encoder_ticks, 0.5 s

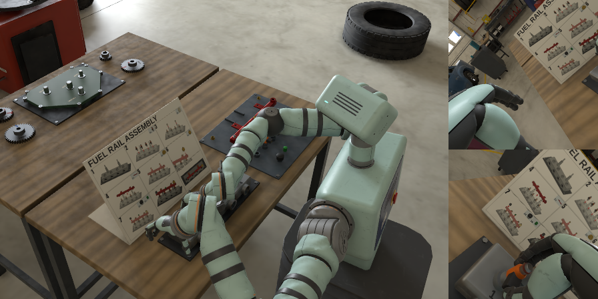R joints 104 -1 -79 73 92 -110 139, 441 200 96, -1 2 -100, 99 -10 -1, 28, tips 13 17 105, 20 58 105, 6 58 105. L joints -18 89 60 122 125 -104 60, 359 425 273, 0 0 -100, -100 0 0, 81, tips 13 10 103, 18 -89 104, 3 -89 105. Torso joints 238. Base. Camera -67 970 1170, 35 -67 -66, -87 -49 3
3235,2031,1149,2883,3096,798,3632,28,13,17,105,20,58,105,6,58,105,1838,3057,2727,3440,3465,865,2735,81,13,10,103,18,-89,104,3,-89,105,238,0,0,2048

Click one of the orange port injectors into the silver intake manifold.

3252,2031,1120,2879,3104,833,3629,13,15,39,99,19,47,102,5,48,102,1838,3058,2724,3437,3464,867,2732,81,13,10,103,18,-89,104,3,-89,105,238,0,0,2048
